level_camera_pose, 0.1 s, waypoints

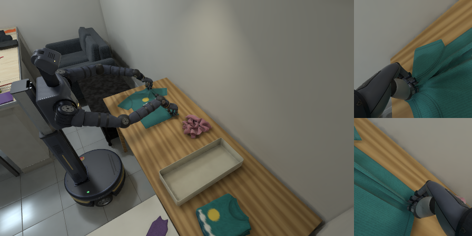R -40 1079 1172, 0 100 0, 85 0 53, 0, tips 15 36 125, 21 50 126, 2 49 125, -12 47 122, -28 49 109. L -264 1079 1526, 0 100 0, -85 0 -53, 0, tips 15 -36 125, 21 -51 126, 3 -51 125, -12 -47 122, -28 -48 109. Base. Camera 1896, 0 69 72, 100 0 0
R490770543500600500585500553000t500500500i500500500m500500500r500500500l500500500 L434770632500600500415500447000t500500500i500500500m500500500r500500500l500500500 B500500500

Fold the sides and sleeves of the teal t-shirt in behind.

R491763543500600500585500553000t506541478i497477488m504490494 L434763632500600500415500447000t506459478i497524488m502511494
